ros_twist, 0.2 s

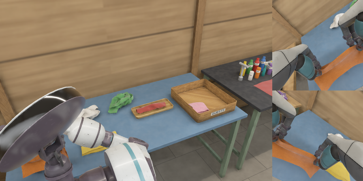R 658 37 957, -17 0 -99, 99 0 -17, 0, tips 23 44 154, 32 64 155, 3 61 154. L 658 219 957, -16 0 -99, -99 0 16, 0, tips 22 -41 154, 29 -60 154, 7 -62 154. Base. Camera -343 -73 1898, 78 -30 -55, -38 -92 -4

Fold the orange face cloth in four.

right_twist: {linear: {x: -0.005, y: 0.001, z: 0.000}, angular: {x: 0.00, y: 0.00, z: 0.00}}
right_gripper: {position: 0.000}
right_thumb: {thumb_x: 0.000, thumb_y: 0.000, thumb_z: 0.000}
right_index: {index_x: 0.000, index_y: 0.000, index_z: 0.000}
right_middle: {middle_x: 0.000, middle_y: 0.000, middle_z: 0.000}
left_twist: {linear: {x: -0.009, y: 0.000, z: -0.002}, angular: {x: 0.00, y: 0.02, z: 0.00}}
left_gripper: {position: 0.000}
left_thumb: {thumb_x: 0.000, thumb_y: 0.000, thumb_z: 0.000}
left_index: {index_x: 0.000, index_y: 0.000, index_z: 0.000}
left_middle: {middle_x: 0.000, middle_y: 0.000, middle_z: 0.000}
cmd_vel: {linear: {x: 0.000, y: 0.000}, angular: {z: 0.00}}
